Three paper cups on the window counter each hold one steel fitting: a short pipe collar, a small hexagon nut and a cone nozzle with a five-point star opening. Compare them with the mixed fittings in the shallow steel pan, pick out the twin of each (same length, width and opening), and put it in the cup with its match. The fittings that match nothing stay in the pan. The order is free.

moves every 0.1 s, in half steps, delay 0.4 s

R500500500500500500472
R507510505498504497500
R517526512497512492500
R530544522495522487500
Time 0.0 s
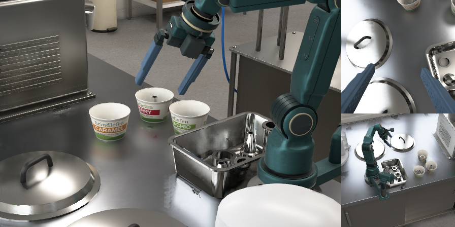C525 R494602504459588524589533530080

R541560529492530481500
R548570536490534477500
R552576538487536477500
R552576538484538477500
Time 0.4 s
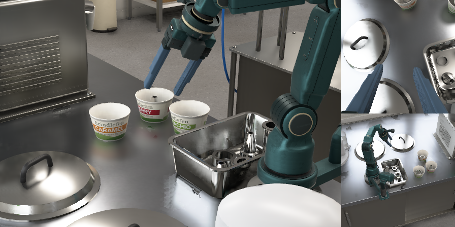C525 R495604505462589525591531527052

R553576535484538477500
R553574535484536477500
R553574535484534480500
R547568531485532481500
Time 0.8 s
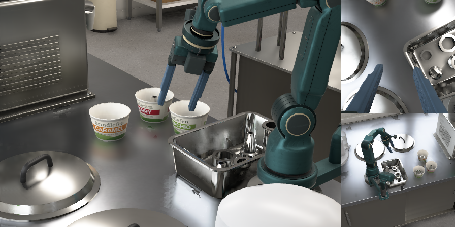C525 R503616511478594525598521507052

R541560526485528484500
R529542518490520487500
R517524512
hold
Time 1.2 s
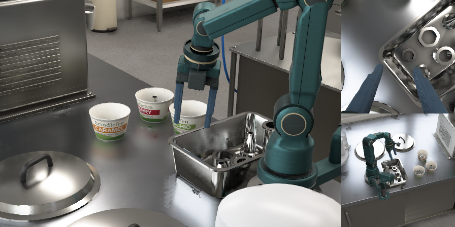C525 R511628517495598518599508485052

R501502502
hold
hold
R500522500
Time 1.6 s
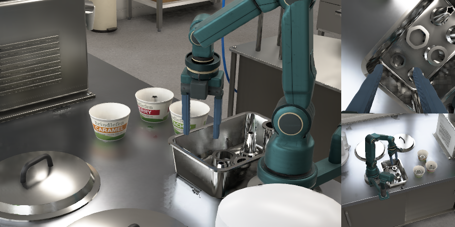C525 R516635520503599512597500474052

R500546500
R502570499
R502580499
R500580500
R500572500
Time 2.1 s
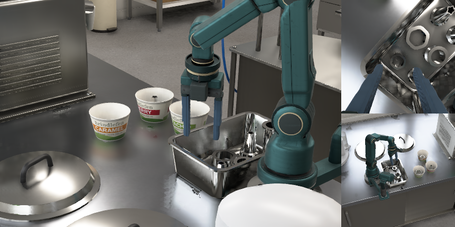C525 R516637520503599513597500474052

R500556500
R500540500
R500522500
hold
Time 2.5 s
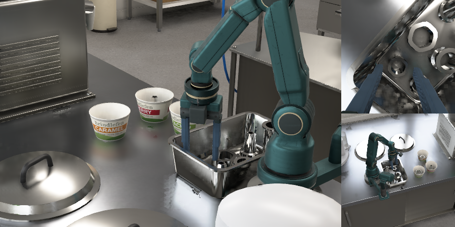C525 R516650520504599513597500474052

hold
hold
R500500500500500500460
R500500500500500500460
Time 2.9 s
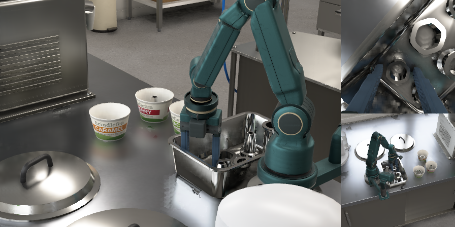C525 R516656520503599513597500474052

R500500500500500500460
hold
R500496500
R500478500
R500452500
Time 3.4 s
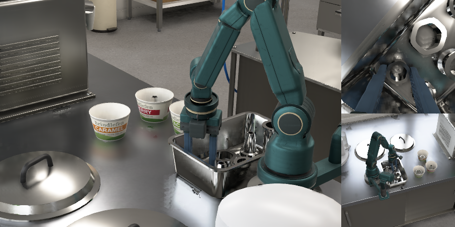C525 R516656520503599513597500474039

R497420502
R494396505
R478392517500496500500
R460402534502490499500
R438430554503482498500
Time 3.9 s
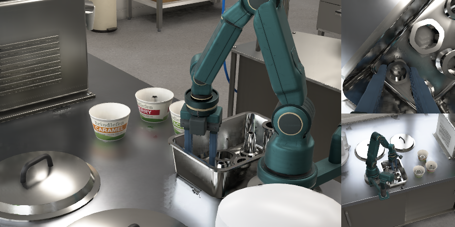C525 R516653520503599513597500474039

R423456568506474498500
R417480572509466498500
R419496571511458501500
R420504570513454500500
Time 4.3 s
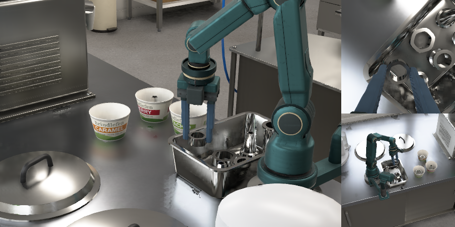C525 R513637523503599513597500476039

R423510568514452502500
R423510568512452503500
R425512566514452505500
R424512565512452506500
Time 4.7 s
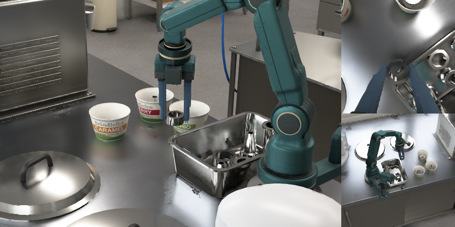C525 R500631534502599517600499493039

R424512565512450506500
R422512563512450506500
R424510562512452506500
R432510556512458506500
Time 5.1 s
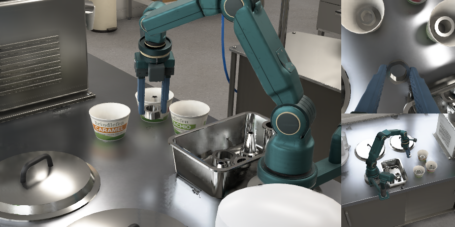C525 R488633544496597523598500520039

R443508547509464505500
R463506531507476505500
hold
hold
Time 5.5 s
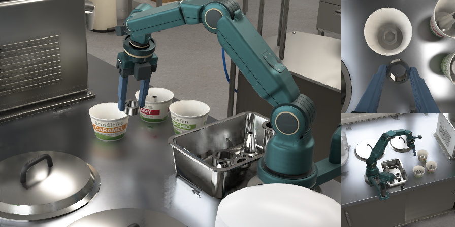C525 R475635555486596526588500547039

hold
hold
R488508514
R478520527
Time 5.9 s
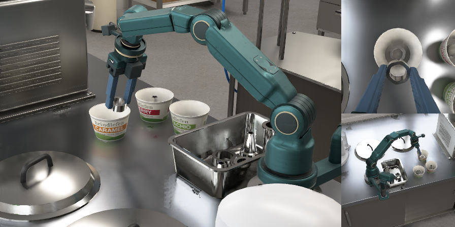C525 R468636561480594527580500560039

R471538535
R473552534
R480558526
R488556517
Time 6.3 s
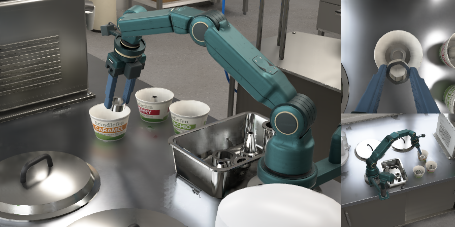C525 R467636562479594527580500561039

R493546508
R498534504
R498520501
hold
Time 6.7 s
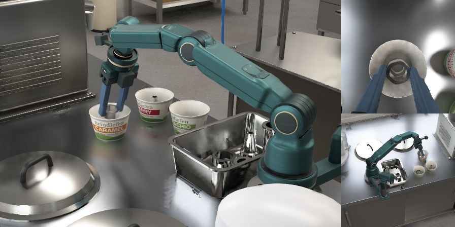C525 R463645567479594527580500560039

hold
hold
hold
R500500500500500500510
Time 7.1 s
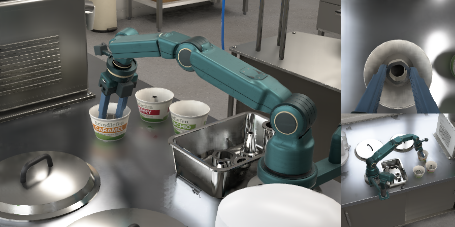C525 R462650568479594527580500560039

R500500500500500500507
hold
hold
R502488499
R503468495
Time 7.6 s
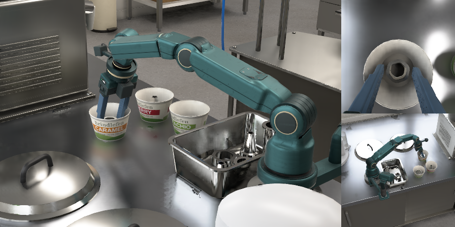C525 R462650568479594527580500560048

R511446489499500498500
R521432481499502498500
R539434472495508497500
R564448458491516495500
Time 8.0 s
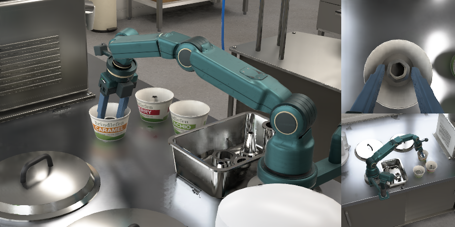C525 R462649568479594527580500560046

R588468447485524491500
R606484435484528490500
R617494429481532489500
R623498427481534489500
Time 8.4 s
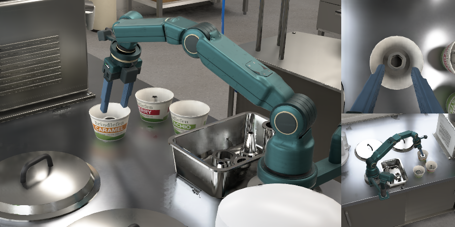C525 R466639564481594527581500559046

R625500426479534489500
R623500424477534490500
R623500424478534492500
R622498425477534493500
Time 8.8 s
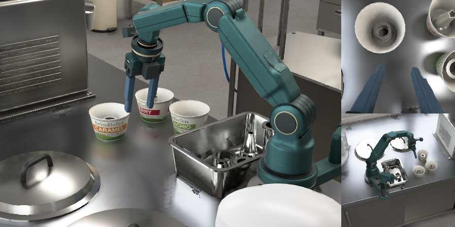C525 R484636554489597521589501545046

R622498425477534493500
R621498424475534494500
R619498425476534496500
R618498423476534496500
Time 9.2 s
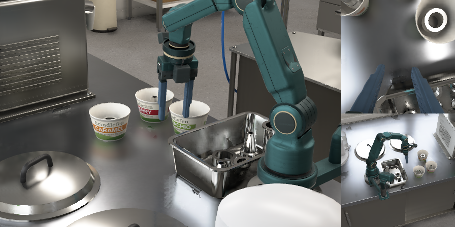C525 R504636542496599510596501527046

R609498428479532496500
R595498436480528498500
R568500454486520498500
R540500474492512499500
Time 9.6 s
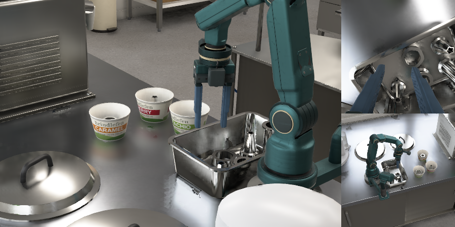C525 R524635529499600498600501508046

hold
hold
hold
hold
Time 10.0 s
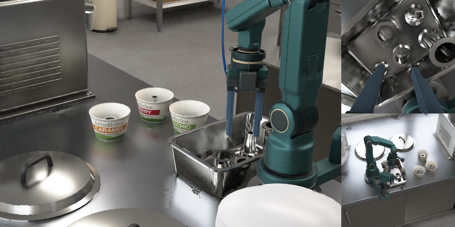C525 R539635520499599488600501493046

R501520502500500500515
R503542500502500499500
R503564500
R503574500503500500500
R501572502503500500500
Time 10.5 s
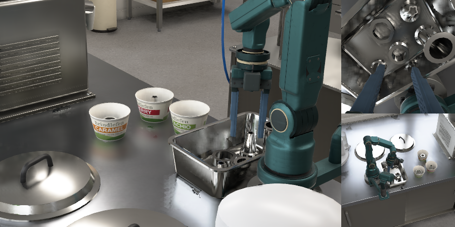C525 R540635519499599487600500491046

R501564502
R500550500
R500538500
R500522500
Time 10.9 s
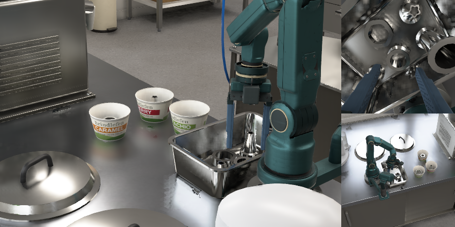C525 R540644519499599488600500491061

hold
hold
hold
R500500500500500500460
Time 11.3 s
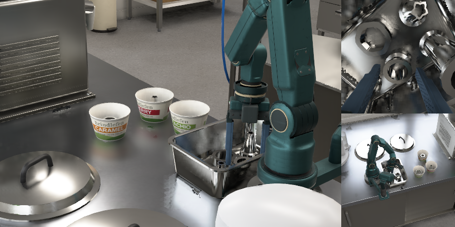C525 R540653519499599488600500491061

R500500500500500500460
R500500500500500500490
R500500500500500500490
R500496500500500500490
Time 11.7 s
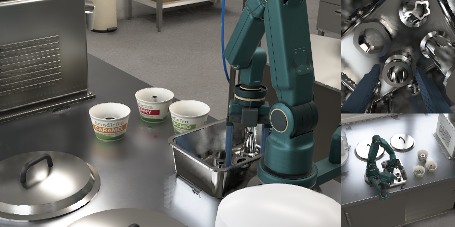C525 R540654519499599489600500491061

R500482500
R500460500
R497434505500498500500
R493412513503496500500
R487404528507490499500
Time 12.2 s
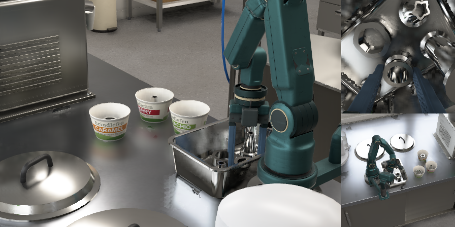C525 R540654519499599489600500491049

R477404546513486500500
R466422567517480499500
R457440584523474500500
R448468596526470500500
